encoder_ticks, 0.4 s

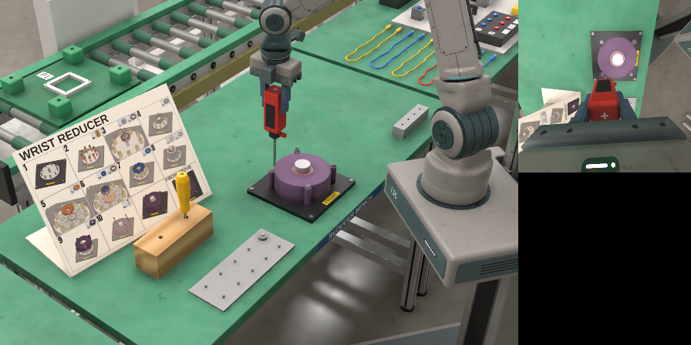R joints 76 18 49 112 -16 57 -63, 414 -246 261, 0 0 -100, -68 73 0, 42. Torso joints 601. Base. Camera 810 1183 1152, -20 -78 -59, -97 25 0
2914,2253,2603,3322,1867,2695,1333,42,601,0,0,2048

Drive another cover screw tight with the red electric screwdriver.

2987,2070,2645,3479,2029,2652,1229,32,601,0,0,2048
